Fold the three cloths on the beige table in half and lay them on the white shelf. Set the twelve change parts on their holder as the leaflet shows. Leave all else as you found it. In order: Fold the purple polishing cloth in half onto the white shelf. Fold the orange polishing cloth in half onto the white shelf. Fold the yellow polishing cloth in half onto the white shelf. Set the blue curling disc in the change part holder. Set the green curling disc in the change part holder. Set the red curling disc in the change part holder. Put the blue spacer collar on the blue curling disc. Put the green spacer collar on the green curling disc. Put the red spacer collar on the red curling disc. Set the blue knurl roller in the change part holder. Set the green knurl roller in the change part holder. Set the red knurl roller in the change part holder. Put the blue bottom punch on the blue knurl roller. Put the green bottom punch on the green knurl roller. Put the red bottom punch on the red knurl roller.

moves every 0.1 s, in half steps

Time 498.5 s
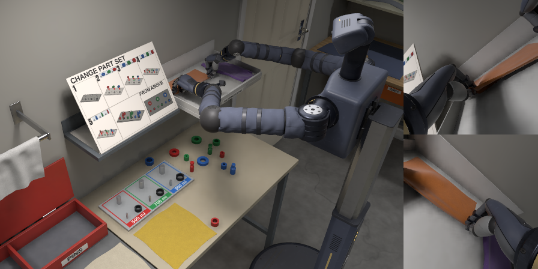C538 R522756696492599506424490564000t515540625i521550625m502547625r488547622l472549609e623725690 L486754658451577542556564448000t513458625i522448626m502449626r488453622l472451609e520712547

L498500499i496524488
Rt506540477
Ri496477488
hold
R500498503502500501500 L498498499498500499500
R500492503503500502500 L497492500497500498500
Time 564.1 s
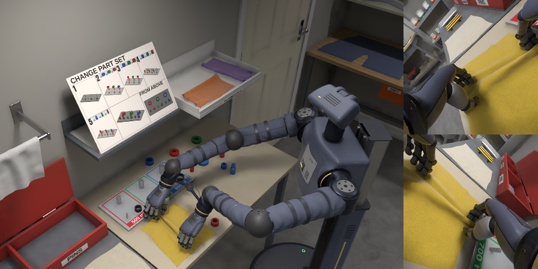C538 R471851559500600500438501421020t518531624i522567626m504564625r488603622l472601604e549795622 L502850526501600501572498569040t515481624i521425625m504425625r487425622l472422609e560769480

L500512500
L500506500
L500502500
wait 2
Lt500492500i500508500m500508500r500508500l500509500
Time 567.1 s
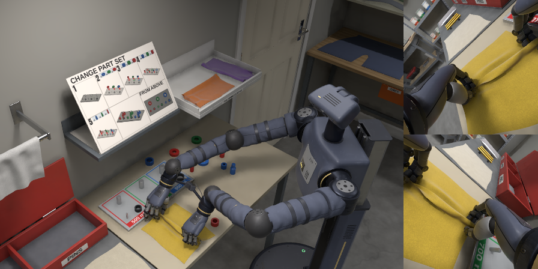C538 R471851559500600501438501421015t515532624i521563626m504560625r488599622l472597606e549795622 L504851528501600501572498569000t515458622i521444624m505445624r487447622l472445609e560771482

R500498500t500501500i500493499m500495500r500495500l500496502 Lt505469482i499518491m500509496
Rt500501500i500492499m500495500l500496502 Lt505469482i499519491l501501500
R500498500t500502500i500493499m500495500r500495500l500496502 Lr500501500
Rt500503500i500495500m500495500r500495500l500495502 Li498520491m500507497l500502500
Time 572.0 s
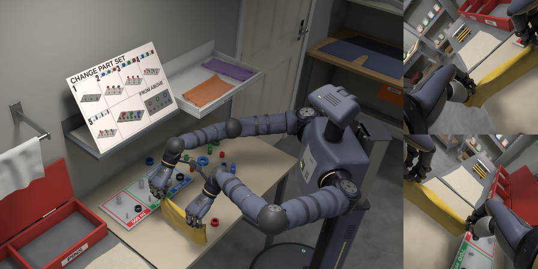C538 R475816551500600501442501419000t516538625i521550626m504547625r488547622l473549610e545780623 L507817521500600501575499566000t515455622i522444626m505447624r487452622l473450609e567752470

hold
hold
hold
L500500500
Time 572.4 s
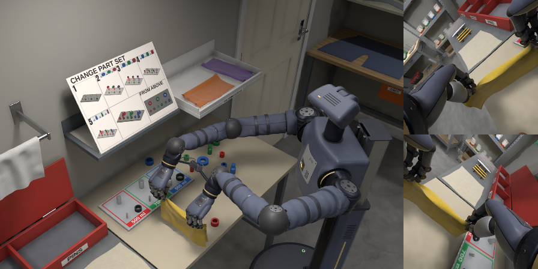C538 R475816551501600501442501419000t516538625i521550626m504547625r488547622l473549610e545780623 L508817521501600501575499566000t515455622i522444626m505447624r487452622l473450609e568752469

hold
hold
hold
hold
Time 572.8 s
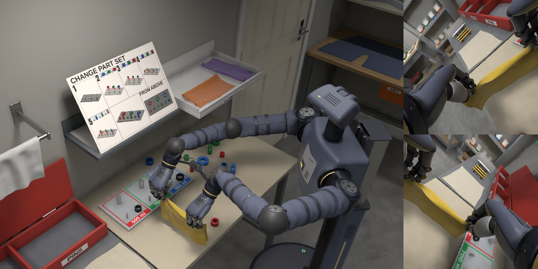C538 R475816551501600501442501419000t516538625i521550626m504547625r488547622l473549610e545780623 L508817521501600501575499566000t515455622i522444626m505447624r487452622l473450609e568752469

hold
hold
L500500500
hold
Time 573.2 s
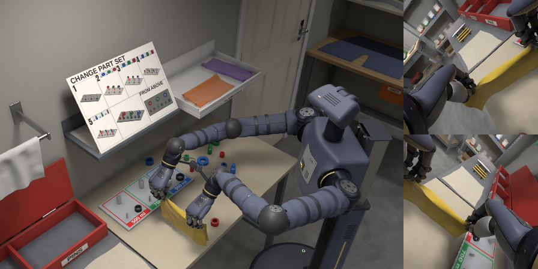C538 R475816551501600501442501419000t516538625i521550626m504547625r488547622l473549610e545780623 L507817521501600501575499566000t515455622i522444626m505447624r487452622l473450609e568752469

hold
hold
hold
hold
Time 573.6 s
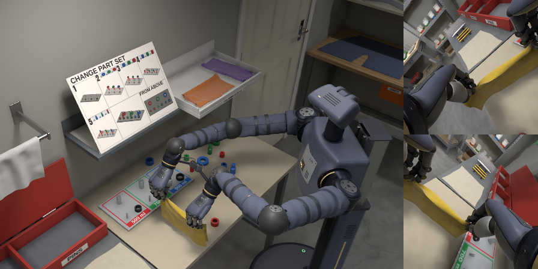C538 R475816551501600501442501419000t516538625i521550626m504547625r488547622l473549610e545780623 L507817521501600501575499566000t515455622i522444626m505447624r487452622l473450609e568752469

hold
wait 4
R502496501e499492504 L500498500
R502490501e499486504 L500492500e500486503
R500480500e499480502 L502482501e500476503
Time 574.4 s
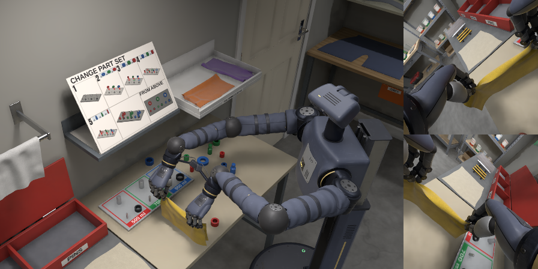C538 R475815551501600501442501419000t516538625i521550626m504547625r488547622l473549610e545778624 L507816521501600501575499566000t515455622i522444626m505447624r487452622l473450609e568750469

R500472500e500472500 L502470501e500472500
R500464500e500464500 L501462498e500466500
R500456500e500462500 L501458498e500462500
R502456501e500462500 L500458500e500462500
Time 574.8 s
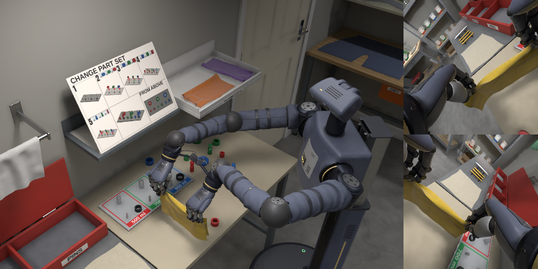C538 R475806551500600501442501419000t516538625i521550626m504547625r488547622l473549610e545771624 L508807521501600501575499566000t515455622i522444626m505447624r487452622l473450609e568743469

R500456500e500458500 L500456500e500458500
R500460500e500460500 L500458500e500460500
R500464500e500464500 L502464501e499464502
R500464500e500464500 L500464500e500464500
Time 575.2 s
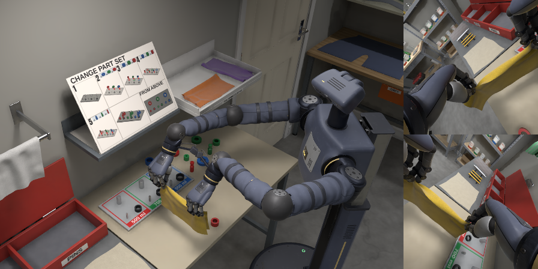C538 R475798551501600501442501419000t516538625i521550626m504547625r488547622l473549610e545762624 L508798521501600501575499566000t515455622i522444626m505447624r487452622l473450609e568734469

R500464500e500464500 L500462500e500464500
R502462501e500464500 L500462500e500464500
R502464501e500464500 L503464500e499464502
R500464500e500462500 L500464500e499462502
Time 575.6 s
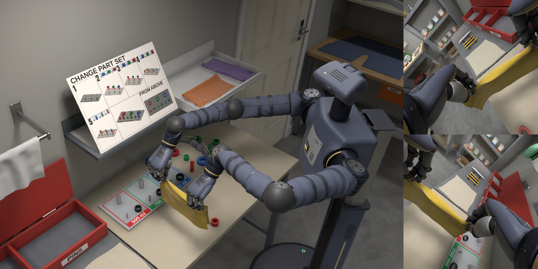C538 R475789551501600501442501419000t516538625i521550626m504547625r488547622l473549610e545754624 L508790521501600501575499566000t515455622i522444626m505447624r487452622l473450609e568726469

R500464500e500462500 L500464500e499462502
R500458500e500460500 L500460500e500460500
R500460500e500460500 L500460500e500460500
R500458500e500460500 L502458501e500460500
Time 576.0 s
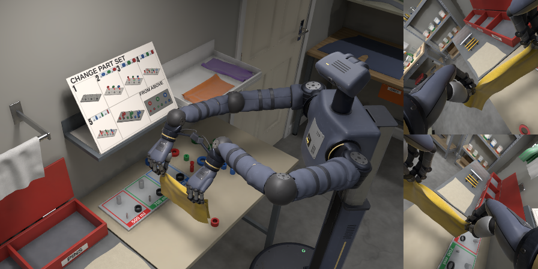C538 R475781551501600501442501419000t516538625i521550626m504547625r488547622l473549610e545746624 L507781521501600501575499566000t515455622i522444626m505447624r487452622l473450609e568717469

R500460500e500462500 L502460501e500462500
R500466500e500466500 L500466500e500466500
R502468501e500468500 L500468500e500468500
R500464500e500464500 L500464500e500464500
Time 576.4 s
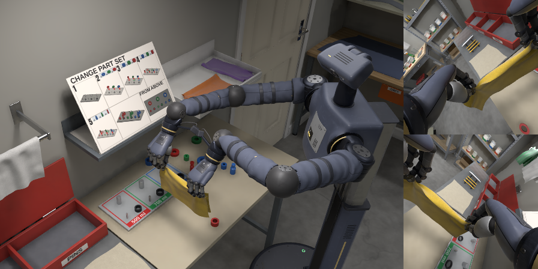C538 R475773551501600501442501419000t516538625i521550626m504547625r488547622l473549610e545738624 L507773521501600501575499566000t515455622i522444626m505447624r487452622l473450609e568710469

R500464500e500464500 L501464498e500464500
R502464501e500464500 L501464498e500464500
R502462501e500462500 L502462501e499462502
R500460500e500460500 L502460501e499460502
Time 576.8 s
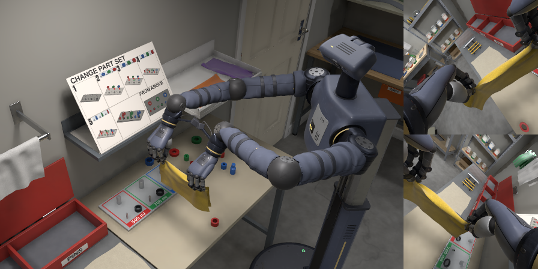C538 R475764551501600501442501419000t516538625i521550626m504547625r488547622l473549610e545729624 L508765521501600501575499566000t515455622i522444626m505447624r487452622l473450609e568701469

R500460500e500460500 L500460500e500460500
R500460500e500460500 L500460500e500462500
R500462500e500462500 L500462500e499462502
R500468500e500466500 L501470498e499464502
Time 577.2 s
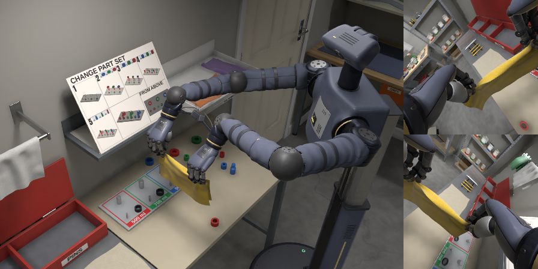C538 R475756551500600501442501419000t516538625i521550626m504547625r488547622l473549610e545721624 L507757521501600501575499566000t515455622i522444626m505447624r487452622l473450609e568693469

R500478500e502472501 L500478500e497470500
R500488500e502482501 L500486500
hold
hold
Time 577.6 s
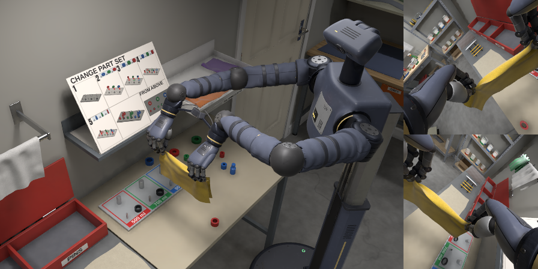C538 R475754551500600501442501419000t516538625i521550626m504547625r488547622l473549610e545717624 L508754521501600501575499566000t515455622i522444626m505447624r487452622l473450609e568689469

L500498500
hold
hold
hold
hold
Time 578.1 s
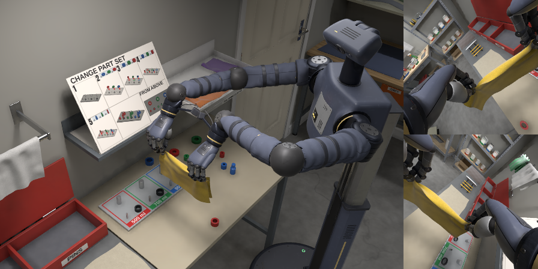C538 R475754551501600501442501419000t516538625i521550626m504547625r488547622l473549610e545717624 L507754521501600501575499566000t515455622i522444626m505447624r487452622l473450609e568689469

hold
R504482505498502503500 L502482501496502502500
R510462510494504505500 L502462504494504505500
R514444518491508508500 L506444509492508507500
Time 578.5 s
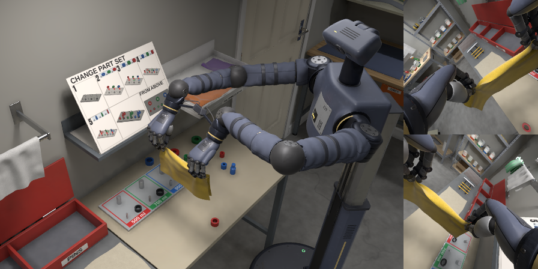C538 R476749552498600498440497420000t516538625i521550626m504547625r488547622l473549610e545716627 L507749521498600498577503564000t515455622i522444626m505447624r487452622l473450609e568687470

R519436524490510510500 L509436512490512510500
R524436528489512512500 L508434513489514512500e510462503
R527440530489514512500 L509440514488514513500e510460507
R530448533489516512500 L512448517488516513500
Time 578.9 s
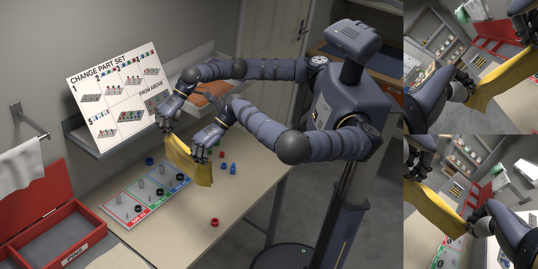C538 R481735558488599490433484427000t516538625i521550626m504547625r488547622l473549610e547715641 L509735524488599490582515555000t515455622i522444626m505447624r487452622l473450609e570679470

R534454535488518513500 L514454518490518513500
R537460538489518514500 L514458521490518513500
R541462538490518513500 L516462522490518513500
R544466541492520511500 L518468523492520514500
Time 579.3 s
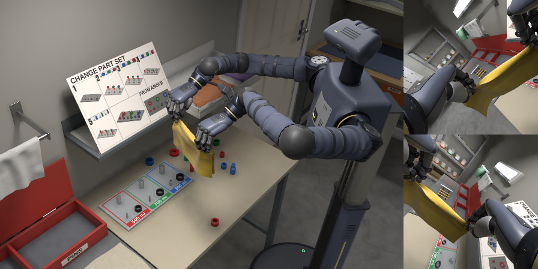C538 R489726566475596485426471439000t516539624i521550626m504547625r488547622l473549610e551715655 L512726528477596485587527541000t515455622i522444626m505447625r487452622l473450609e572674471

R546472542493520512500 L518472526492520514500
R546476542493520512500 L520474527492520514500
R546480542493520512500 L518476529493520512500
R548482543496520512500 L520482530496522512500e508484503
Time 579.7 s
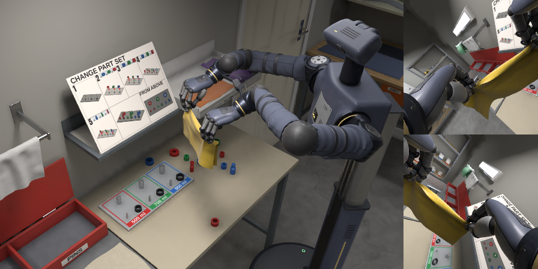C538 R499720576463592484421460453000t516539624i521550626m504547625r488547622l473549610e557717666 L515721535465592485589538526000t515455622i522444626m505447625r487452622l473450609e573671471

R549486542496520512500 L520486530496522512500
R540490533496516509500 L516490525497516510500
R528494523498512506500e513494520 L511496518497512508500
R513498512 L504498508
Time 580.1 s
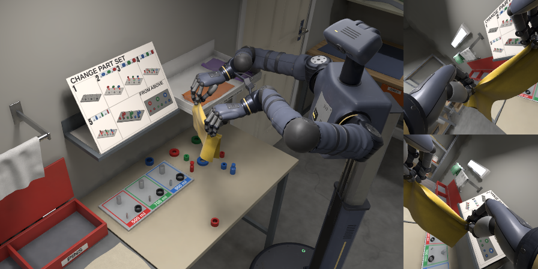C538 R506718583456589486419454463000t516539624i521550626m504547625r488547622l473549610e561717672 L518719540456589487588545514000t515455622i522444626m505447625r487452622l473450609e574669471

hold
R498500499
hold
hold
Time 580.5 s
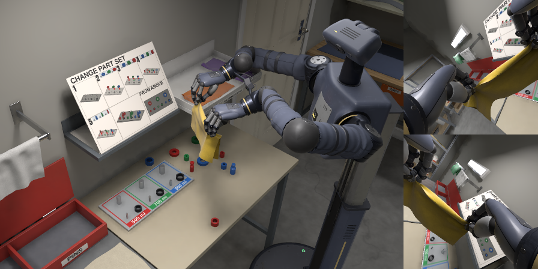C538 R506718582456589487419454463000t516539624i521550626m504547625r488547622l473549610e561716673 L518719540456589487588545514000t515455622i522444626m505447625r487452622l473450609e574669471

hold
B500500494
B500500484
R499500502500502500500 B500500471
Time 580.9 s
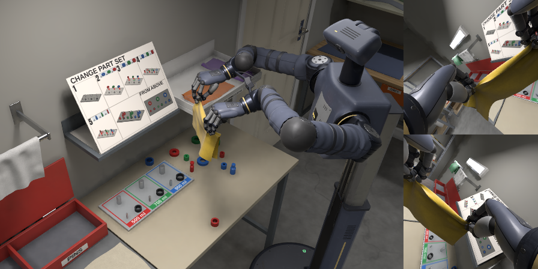C538 R507718587456589488418454466000t516539624i521550626m504547625r488547622l473549610e563716674 L517719543456589489588545512000t515455622i522444626m505447625r487452622l473450609e572669473

R501500506 L501500506 B500500460
B500500449
B500500441
R502500504 L502498504 B500500434
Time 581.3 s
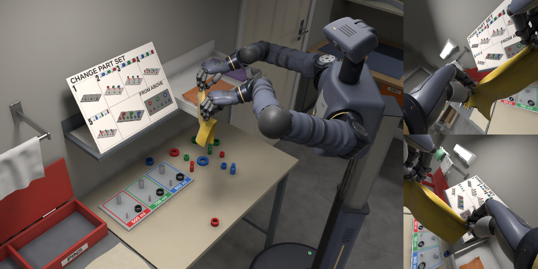C538 R512718610454589496413454480000t516539624i521550626m504547625r488547622l473549610e580716686 L515719566455589496589545497000t515455622i522444626m505447625r487452622l473450609e559669486

B500500429
B500500426
L500500500 B500500424
Rt505539478 B500500424
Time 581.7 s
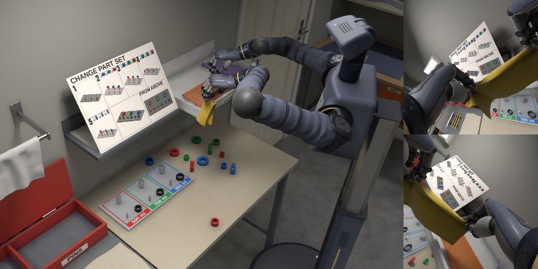C538 R522719637454589505411454498000t516539624i521551626m504547625r488547622l473549610e608716699 L517719593455589505587545480000t515455622i522444626m505446625r487452622l473450609e542669508

L502500501500502500500 B500500425
B500500429
B500500435
L501498496 B500500443
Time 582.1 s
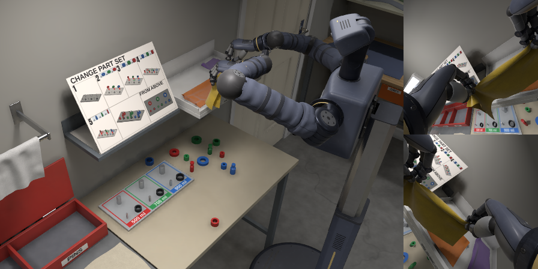C538 R542719665457589516413454519000t516539624i521551626m504547625r488547622l473549610e637716705 L526719624457589516579545459000t515455622i522444626m505446625r487452622l473450609e531669533

B500500452
L498500496 B500500462
B500500473
R497500498 L498500496 B500500485
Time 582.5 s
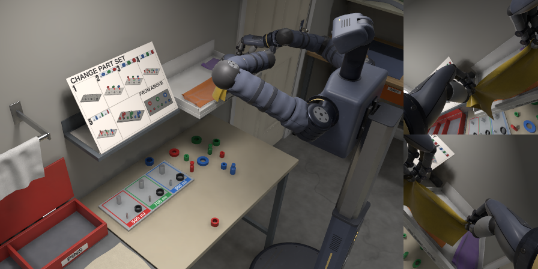C538 R553719676459589520416454528000t516539624i521551626m504547625r488547622l473549610e653716705 L533719637459589520574545451000t515455622i522444626m505446625r487452622l473450609e528669547

R495500496
hold
L498500496
hold
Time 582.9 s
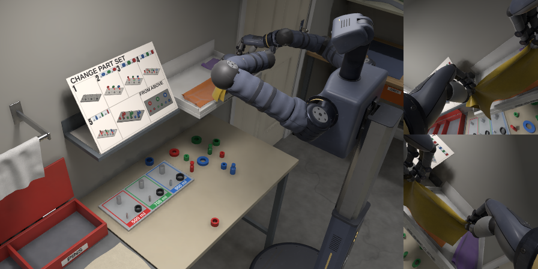C538 R553719676459589520416454528000t516539624i521551626m504547625r488547622l473549610e654716705 L533719636459589520574545450000t515455622i522444626m505446625r487452622l473450609e527669548

hold
L502500501500498500500
hold
hold
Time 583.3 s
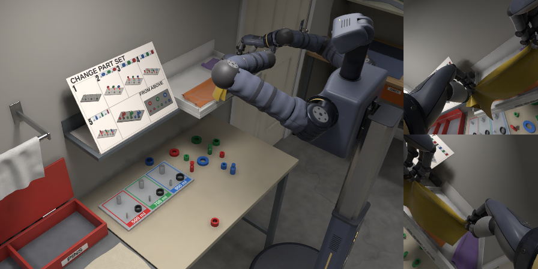C538 R553719676459589520416454528000t516539624i521551626m504547625r488547622l473549610e654716705 L533719636459589520575545451000t515455622i522444626m505446625r487452622l473450609e527669548

hold
hold
hold
hold
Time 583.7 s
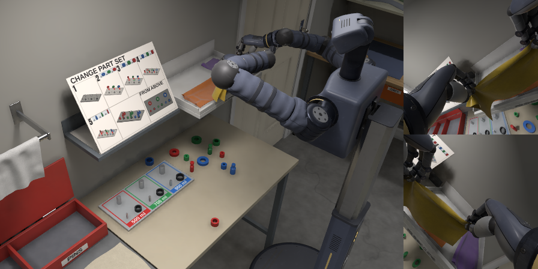C538 R553719676459589520416454528000t516539624i521551626m504547625r488547622l473549610e654716705 L533719636459589520575545451000t515455622i522444626m505446625r487452622l473450609e527669548

hold
R494500505495502504500 L492500504504506498500
R483500512491502506500 L477500510508510496500
R465502524493504502500 L456500522505512494500
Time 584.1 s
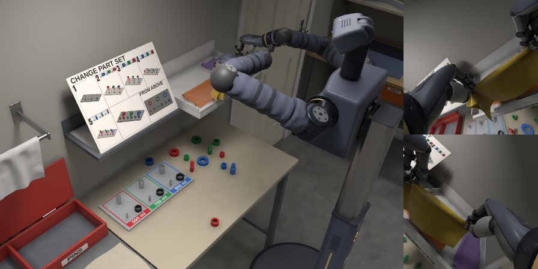C538 R550718678457589517417454531000t516539624i521551626m504547625r488547622l473549610e654717705 L530719638462589525573545449000t515455622i522444626m505446625r487452622l473450609e526671545

R448504533497506500500 L438500536499514492500
R438504539500508500500 L428498543494514491500e492514487
R440504540500508500500 L428500546494514491500e497508498
R443504542500508500500 L432500547494514491500
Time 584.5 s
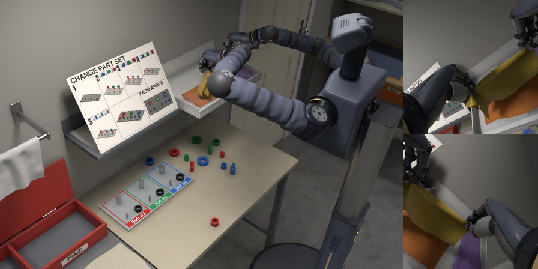C538 R537720686459589519419455536000t516540624i521551626m504547625r488547622l473549610e646718703 L515719648471593524570538440000t515455622i522444626m505446625r487452622l473450609e524674543

R444504541500508500500 L435500546493514492500
R444504541500508500500 L435500546495514494500
R443506542500506500500e462492487 L434502548495514494500e500510533
R442508544502506501500e464492485 L431504548495512494500e503510540
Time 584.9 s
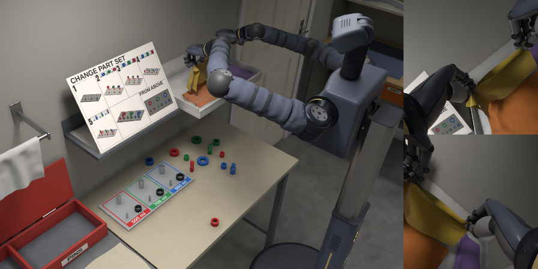C538 R525721696460590520420455541000t516540624i521551626m504547625r488547622l473549610e637717700 L501720658479595522566530431000t515455622i522444626m505446625r487452622l473450609e524677548

R442510544502508501500e460494483 L433504550495512496500e504516548
R444512545502508501500 L437508550495512496500e505522556
R444514545500508503500 L437510550494510495500
R444516545500508503500 L437514550494510495500
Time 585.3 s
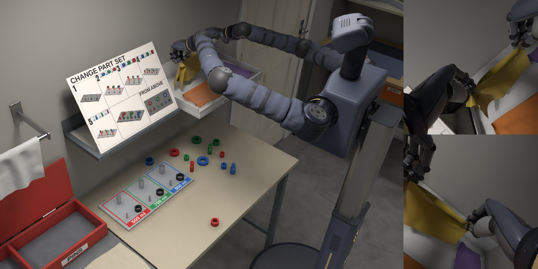C538 R512724706461589523423455545000t516540624i521551626m504547625r488547622l473549610e628716695 L486722669485597518561524424000t515455622i522444626m505446625r487452622l473450609e525682560

R446518545500506500500 L438516549495510496500
R458514536500506500500 L450512540497508498500
R471510526 L466508529498506499500
R486504512 L485504514
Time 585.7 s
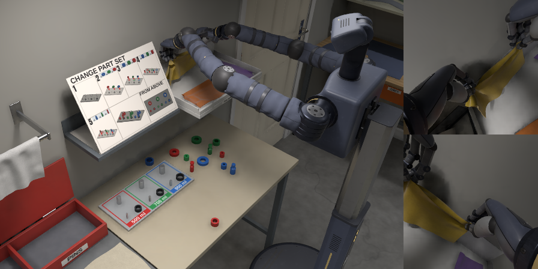C538 R503727712462590523424456548000t516540624i521551626m504547625r488547622l473549610e619714689 L477725676488598517557521421000t515455622i522444626m505446625r487452622l473450609e530690576

R498498503 L498500503
hold
hold
hold
